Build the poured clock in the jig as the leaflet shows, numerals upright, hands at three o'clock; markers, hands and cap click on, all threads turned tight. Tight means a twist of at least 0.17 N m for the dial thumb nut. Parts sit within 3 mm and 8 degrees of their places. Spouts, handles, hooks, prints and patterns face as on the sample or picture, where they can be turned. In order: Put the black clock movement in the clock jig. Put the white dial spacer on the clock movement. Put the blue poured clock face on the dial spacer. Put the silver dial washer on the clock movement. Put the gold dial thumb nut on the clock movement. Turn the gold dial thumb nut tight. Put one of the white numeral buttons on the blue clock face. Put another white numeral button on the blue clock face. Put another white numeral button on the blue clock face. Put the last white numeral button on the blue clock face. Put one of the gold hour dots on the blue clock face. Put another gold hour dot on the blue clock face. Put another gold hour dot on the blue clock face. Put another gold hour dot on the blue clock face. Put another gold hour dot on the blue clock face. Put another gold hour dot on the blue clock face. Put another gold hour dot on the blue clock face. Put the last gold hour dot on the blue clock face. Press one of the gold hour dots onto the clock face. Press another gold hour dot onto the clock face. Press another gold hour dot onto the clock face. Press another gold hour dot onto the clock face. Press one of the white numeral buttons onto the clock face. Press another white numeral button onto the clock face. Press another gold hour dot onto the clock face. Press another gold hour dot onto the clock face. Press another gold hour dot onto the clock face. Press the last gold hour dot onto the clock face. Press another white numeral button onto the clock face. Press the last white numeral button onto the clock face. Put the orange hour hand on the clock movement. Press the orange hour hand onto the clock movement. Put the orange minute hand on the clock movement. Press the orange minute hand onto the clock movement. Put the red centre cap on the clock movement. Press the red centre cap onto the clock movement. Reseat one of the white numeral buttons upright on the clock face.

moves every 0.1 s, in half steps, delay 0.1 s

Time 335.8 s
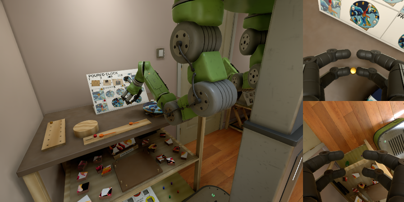C520 R627593501500600500501500400030t518477631i518523631m482523631r482477631e620546426 L462575453450580534556500583009t518512631i518488630m482488631r482512631e527561373

L595504516512518514500r500495498
L581506514510516513500
L552514508507510507500
L523520503505506503500m500505498
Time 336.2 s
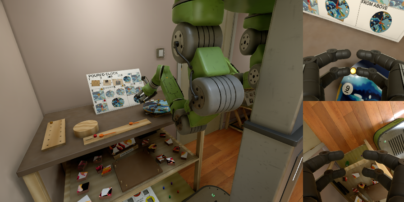C520 R627593501500600500501500400030t518477631i518523631m482523631r482477631e620546426 L483575457447571546566501575009t518512631i518488630m482488630r482512630e533565362

L506516499
hold
hold
hold
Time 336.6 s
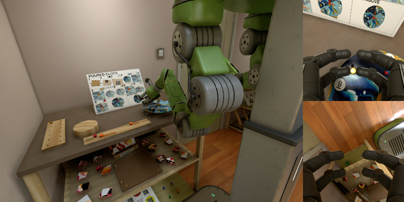C520 R627593501500600500501500400030t518477631i518523631m482523631r482477631e620546426 L486578458447569549568500573009t518512631i518488630m482488631r482512630e534566359

hold
hold
L497500496r500494498
Lm500506498
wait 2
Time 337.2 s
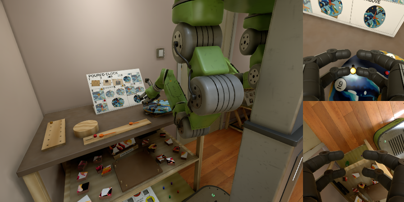C520 R627593501500600500501500400030t518477631i518523631m482523631r482477631e620546426 L485578458447569549568500573009t518512631i518488630m482488631r482512631e534566358

L492504503m500506497
L487508510500498500500
L487512510
L493514505
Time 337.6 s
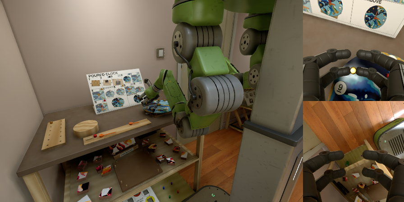C520 R627593501500600500501500400030t518477631i518523631m482523631r482477631e620546426 L484579459447569549568500574009t518512631i518488630m482488631r482512631e534566360

L496514501
L500512498
Lm500506497r500494497
hold
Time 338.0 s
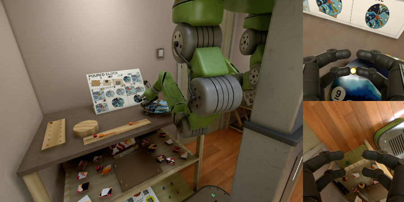C520 R627593501500600500501500400030t518477631i518523631m482523631r482477631e620546426 L483582460447569548567500574009t518512631i518488630m482488631r482512631e534567360

hold
Lt500505500i500495500m500500497r500501497
Lt500507500i500493500m500496497r500504497
Lm500495497r500505497
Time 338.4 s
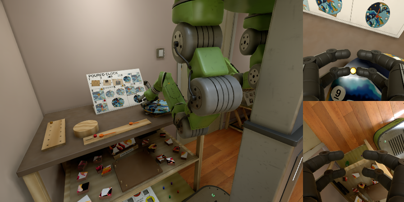C520 R627593501500600500501500400030t518477631i518523631m482523631r482477631e620546426 L483582460447569548567500574013t518514631i518486630m482487630r482513630e534567360

Lm500495499r500505499
Lm500496502r500504502
Lm500497503
L500492498r500502502
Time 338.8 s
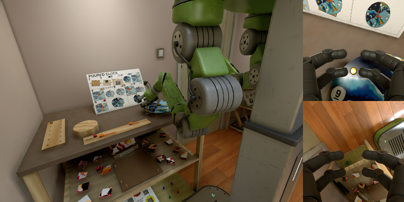C520 R627593501500600500501500400030t518477631i518523631m482523631r482477631e620546426 L483582460447569548567500574022t518519631i518481630m482482629r482518629e534567360

L500480498r500501501
L491468495500500498500
L474464492497498496500
L449470485495492493500e487492532
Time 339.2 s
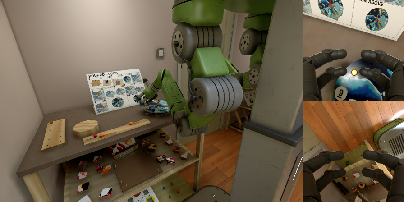C520 R627593501500600500501500400030t518477631i518523631m482523631r482477631e620546426 L481578460447570548567500574023t518519631i518481630m482481631r482519630e533566361

L420486480490488489500e479492546
L399496475488486488500
L395502473488484486500
L395502471490484487500
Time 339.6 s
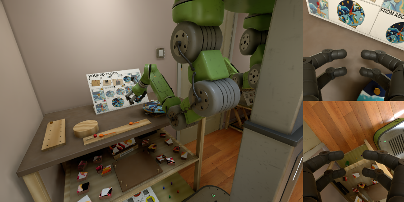C520 R627593501500600500501500400030t518477631i518523631m482523631r482477631e620546426 L463575455450578538561500579023t518519631i518481630m482481631r482519630e529564370

L397500471492486489500
L397498471492488489500
L397498473495488491500
L397498473497488494500
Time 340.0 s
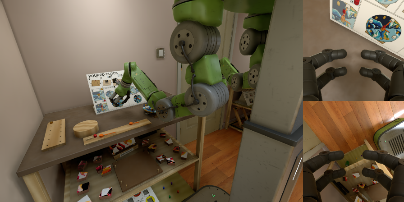C520 R627593501500600500501500400030t518477631i518523631m482523631r482477631e620546426 L441576449454584528553500585023t518519631i518481630m482481631r482519630e517558379

L397500473498490498500
L397500473498490500500
L399498473500492502500
Re500498502 L399498471503492504500e439488511
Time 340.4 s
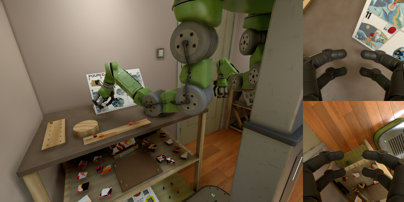C520 R627593501500600500501500400030t518477631i518523631m482523631r482477631e620546426 L418576443455586523546500589023t518519631i518481630m482481631r482519630e504553384

L397498471503492506500
L397496473503494510500
L399496475504496514500
L401498474506496515500
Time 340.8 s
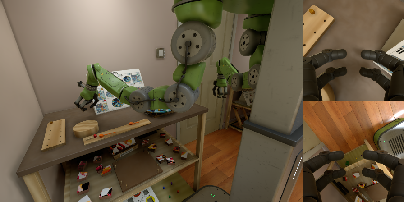C520 R627593501500600500501500400030t518477631i518523631m482523631r482477631e620546426 L398576438451584523542500591023t518519631i518481630m482481631r482519630e490549386

L399496475507496517500
L399496475507498519500
L399496475509498521500
L401496472510498525500
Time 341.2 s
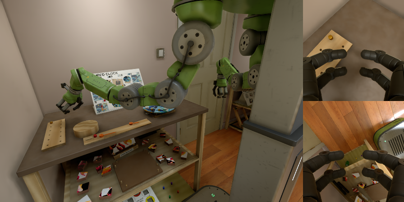C520 R627593501500600500501500400030t518477631i518523631m482523631r482477631e620546426 L375575432442578525540500592023t518519631i518481630m482481631r482519630e479545385

L401496474510498527500
L410504477509500523500
L424514481509500519500
L450524487506500515500
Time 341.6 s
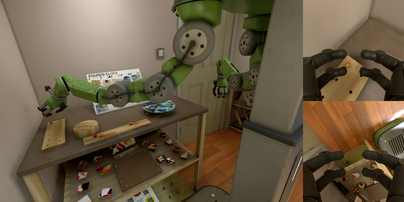C520 R627593501500600500501500400030t518477631i518523631m482523631r482477631e620546426 L353575426431566529539500592023t518519631i518481630m482481631r482519630e469540383

L479530495
L498524500501500506500
hold
hold
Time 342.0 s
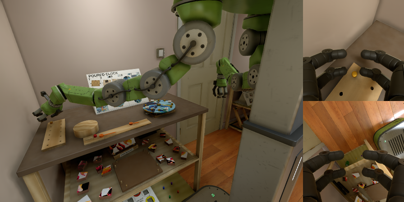C520 R627593501500600500501500400030t518477631i518523631m482523631r482477631e620546426 L346581424426560531539500592023t518519631i518481630m482481631r482519630e465539382

hold
L502498500
L502504502
L503514504
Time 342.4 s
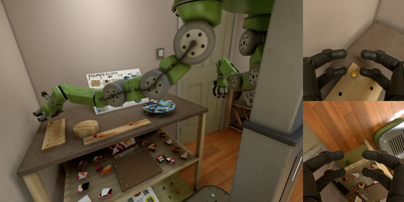C520 R627593501500600500501500400030t518477631i518523631m482523631r482477631e620546426 L346581425426560531539500592023t518519631i518481630m482481631r482519630e466539382

L505522503
L504524501
L502520500
L502518498
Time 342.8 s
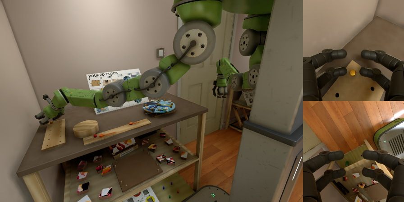C520 R627593501500600500501500400030t518477631i518523631m482523631r482477631e620546426 L346586425426560531539500592023t518519631i518481630m482481631r482519630e465540382

L502512498
hold
hold
Lt500497500i500503500m500502500r500498500
Lt500495500i500505500m500505500r500495500
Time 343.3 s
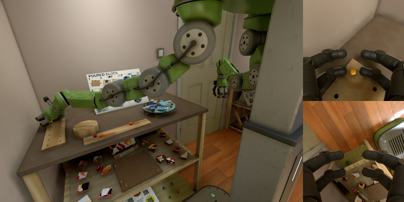C520 R627593501500600500501500400030t518477631i518523631m482523631r482477631e620546426 L346588425426560531539500592023t518519631i518481630m482481630r482519630e465540382

Lt500495500
Lt500496500i500505500m500505500r500495500
Lt500497500m500504500r500496500
Lt500500499i500503499m500503499r500497499
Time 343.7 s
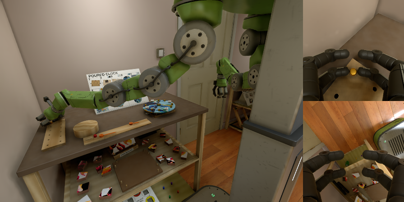C520 R627593501500600500501500400030t518477631i518523631m482523631r482477631e620546426 L346588425426560531539500592013t518514631i518486630m482485630r482515630e465540382

Lt500494495i500512493m500512493r500488493
Lt500488491i500520486m500521486r500480486
Lt500487491i500520486m500522485r500478485
Lt500493496i500511493m500519488r500481488
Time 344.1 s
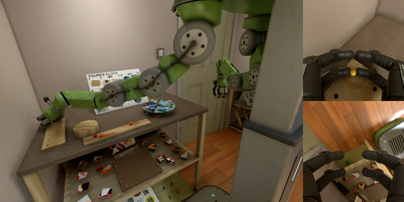C520 R627593501500600500501500400030t518477631i518523631m482523631r482477631e620546426 L346589425426560531539500592000t518508626i518496625m482488629r482512629e465540382

L504494499t500504505i500492505m500500502r500500502
L504486499t500505505i500492505
L502474500m500500502r500500502
L502468500r500499501
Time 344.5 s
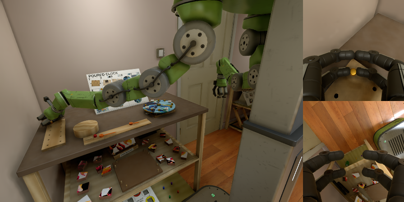C520 R627593501500600500501500400030t518477631i518523631m482523631r482477631e620546426 L346588425426560531539500592002t518510629i518492628m482487631r482513631e465540382

L502468500
L502478500r500498500
hold
Lm500502499r500497499
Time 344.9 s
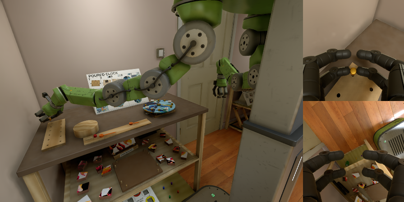C520 R627593501500600500501500400030t518477631i518523631m482523631r482477631e620546426 L346582425426560531539500592008t518512631i518488630m482487632r482513632e465539382

Lt500499500
Lm500503499r500497498
hold
L506496499m500503498
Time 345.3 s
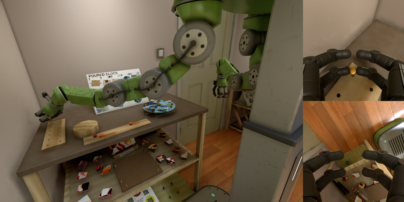C520 R627593501500600500501500400030t518477631i518523631m482523631r482477631e620546426 L346582425426560531539500592008t518512631i518488630m482487632r482512632e465539382

Lr500497498
L504496499m500504498
Lm500504498
Lr500497498
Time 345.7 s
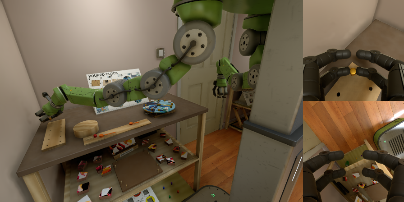C520 R627593501500600500501500400030t518477631i518523631m482523631r482477631e620546426 L346582425426560531539500592008t518511631i518488630m482487631r482512631e466539382

hold
L504492499m500504498
L504480497
L508466499500502500500
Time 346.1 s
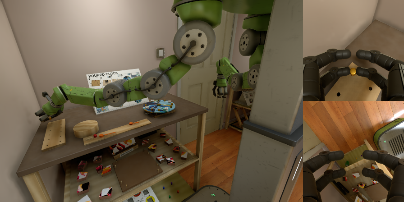C520 R627593501500600500501500400030t518477631i518523631m482523631r482477631e620546426 L346581425426560531539500592008t518511631i518488630m482487631r482512631e466540382

L517452504500506500500m500505497
L540460512500516500500r500496498
L572478522500530500500
L593494529500540500500
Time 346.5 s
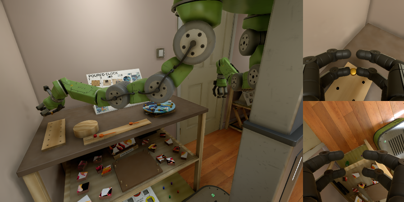C520 R627593501500600500501500400030t518477631i518523631m482523631r482477631e620546426 L352574428429560537546500589008t518511631i518488630m482488630r482513631e469541381

L600496532500542500500
Re500498502 L600498532500544500500m500505498e542542484
L598500532500544498500
L598500532500544498500
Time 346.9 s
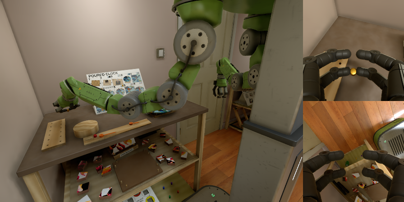C520 R627593501500600500501500400030t518477631i518523631m482523631r482477631e620546426 L374573435443560556571501570008t518511631i518488630m482488630r482513631e480551377

L600500532502544500500r500495498
L602500531502544500500
L599500530500544498500
L599498530500544498500
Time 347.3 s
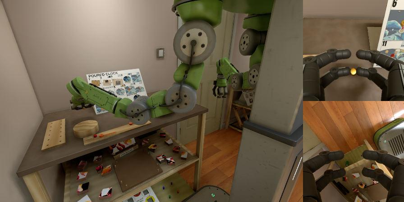C520 R627593501500600500501500400030t518477631i518523631m482523631r482477631e620546426 L395573442463560571589501545008t518511631i518488630m482488631r482512631e488557375

L599500530500544498500
L599500530500546498500
L599500530502546498500
L599500530502544498500
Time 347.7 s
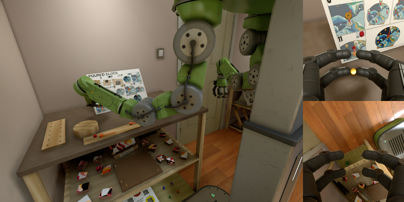C520 R627593501500600500501500400030t518477631i518523631m482523631r482477631e620546426 L417573449488561579599501515008t518511631i518488630m482488631r482512631e493558374

L599500530500544498500m500506498
L599498528500544500500r500494497
L601500527500544498500e514502512
L601500527500544498500e512502514
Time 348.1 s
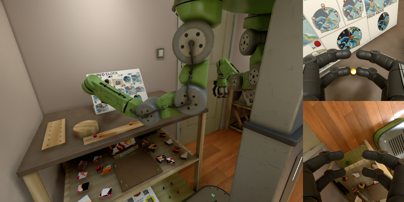C520 R627593501500600500501500400030t518477631i518523631m482523631r482477631e620546426 L439573455513561578599501483008t518511631i518488630m482488631r482512631e498559376

L601500527500544498500e511498517
L601498527502544498500e509496519
L601498527502546498500
L601500527500546498500
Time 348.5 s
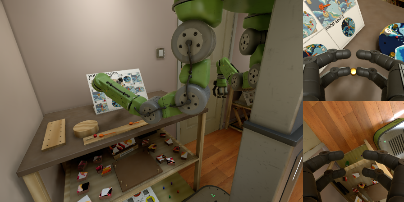C520 R627593501500600500501500400030t518477631i518523631m482523631r482477631e620546426 L458573460534561572590500457008t518511631i518488630m482488631r482512631e501559379

L601500527500544498500
L599502526500542498500
L590504523500540498500m500506497r500493497
L567510516500530500500
